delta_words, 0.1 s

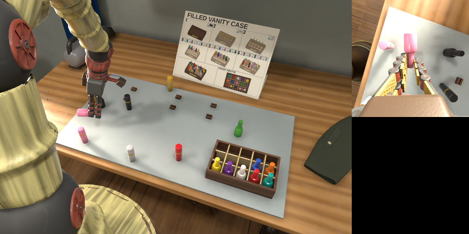R -309 714 723, -26 97 1, -1 -1 100, 15. Base. Camera 820, -1 72 69, 100 1 0

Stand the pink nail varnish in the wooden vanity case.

R right 2 up 46 away 1 tipright 2 close 15 B500500500
